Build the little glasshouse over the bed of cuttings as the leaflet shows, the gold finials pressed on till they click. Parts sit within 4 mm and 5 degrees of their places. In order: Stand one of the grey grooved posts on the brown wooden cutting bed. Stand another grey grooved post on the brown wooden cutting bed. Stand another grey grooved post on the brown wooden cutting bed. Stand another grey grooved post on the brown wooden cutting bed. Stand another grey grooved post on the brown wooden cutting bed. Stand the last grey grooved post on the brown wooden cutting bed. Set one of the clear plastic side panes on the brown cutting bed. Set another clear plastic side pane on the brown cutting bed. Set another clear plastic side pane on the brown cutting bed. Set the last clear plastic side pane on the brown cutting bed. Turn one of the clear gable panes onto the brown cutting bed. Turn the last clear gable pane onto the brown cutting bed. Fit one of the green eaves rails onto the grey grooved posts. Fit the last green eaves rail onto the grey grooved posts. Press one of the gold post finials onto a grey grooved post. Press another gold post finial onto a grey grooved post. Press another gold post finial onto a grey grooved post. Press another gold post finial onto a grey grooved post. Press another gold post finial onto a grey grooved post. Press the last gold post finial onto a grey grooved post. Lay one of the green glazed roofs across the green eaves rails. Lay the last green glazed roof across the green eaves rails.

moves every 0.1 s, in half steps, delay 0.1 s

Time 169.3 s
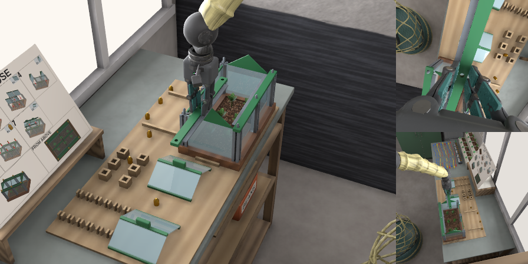C540 R505732556501600499409501542021e584587573

R508494611
R508494611
R507496614
R508504611
R505512608
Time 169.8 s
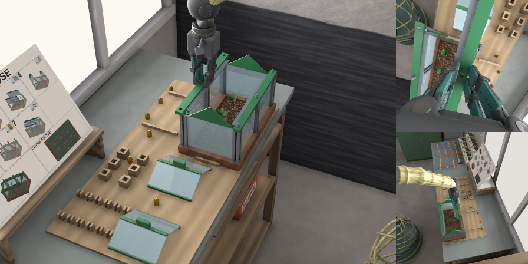C540 R507731587501600498409501542021e593590592

R504530594
R504544577
R503548547
R500542517
R501524502
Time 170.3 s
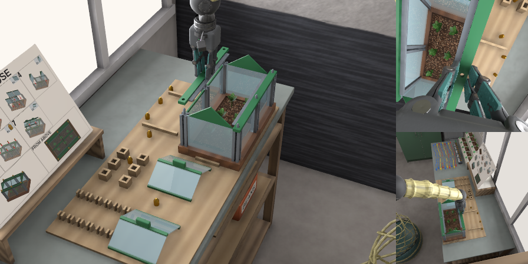C540 R508741607501600499409502542021e594598605

hold
R502498499
hold
hold
R501504497
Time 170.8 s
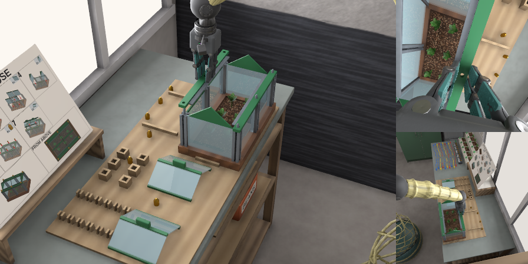C540 R508743607501600499409501542021e592599605

R503508498
R502508499
R500508500
R499508498
R501508497
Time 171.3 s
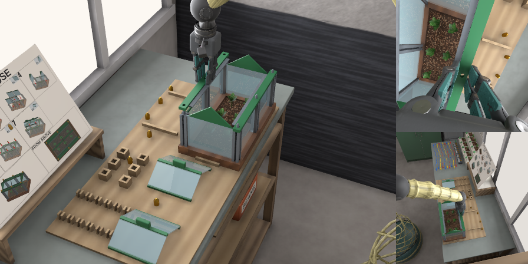C540 R508745607501600499409501542021e591600605

R501508497
R500510500
R500510500
R502510499
R502508499
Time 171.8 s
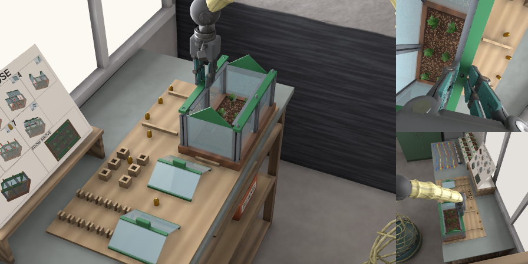C540 R508748607501600499409501542021e589601605

R502508499
R499508498
R499508498
hold
R502500499
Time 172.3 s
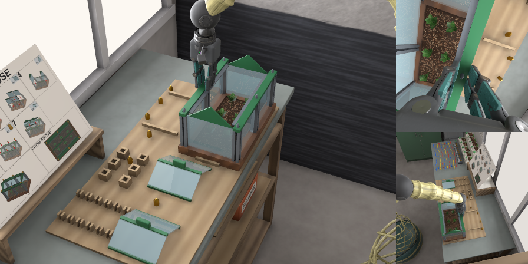C540 R508751607501600499409501542021e587603605

hold
hold
R500500500500500500510
hold
hold
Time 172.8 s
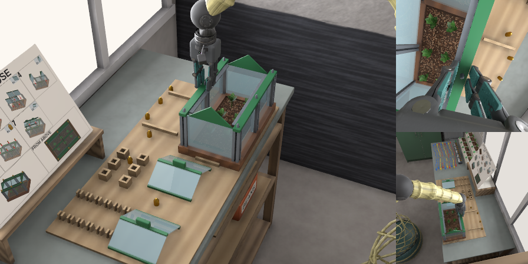C540 R508751607501600499409501542031e587603605

R501500497
hold
hold
hold
R500480500
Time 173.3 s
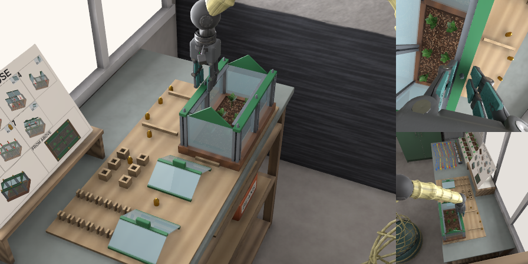C540 R508751607501600499409501542032e587603605

R501458497
R499436491500502500500e533472495
R495430479502506499493e529468485
R480444453500516500500e503468459
R468468425500524500500e473474436
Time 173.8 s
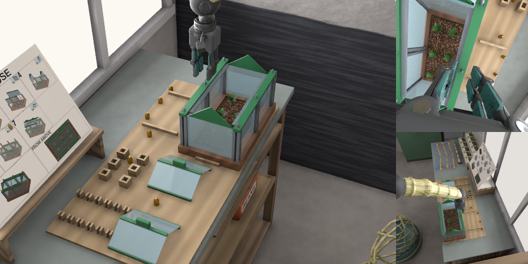C540 R507737604501600499411501545027e593597603

R462492405502530499500
R460510399500534500500
R462520398500534500500
R460524399500534500500
R459526397498534501500
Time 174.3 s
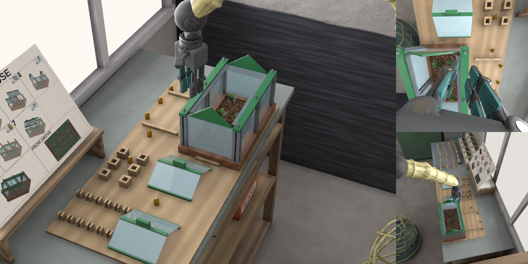C540 R497738578501600500428500570025e581593581

R459528397498534501500
R461528401500534500500
R460530399500534500500
R462534398498534501500
R462538402498532501500
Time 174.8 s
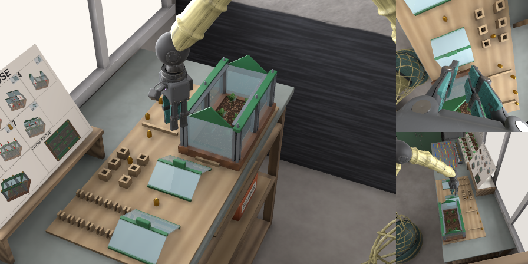C540 R486746551501600501454500589025e565597556

R463544407498532501500
R464550408500530500500
R466560412500528500500
R470570421499526503500
R476580439499522503500
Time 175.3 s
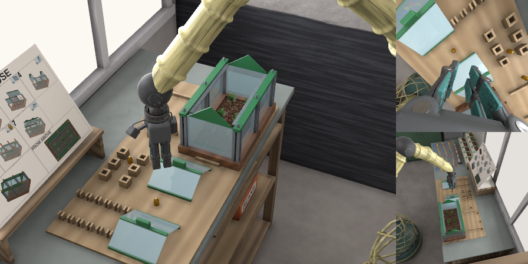C540 R476760525502600501482500598025e552608532

R483586458498516501500
R491572477
R497550492
R500524500
hold
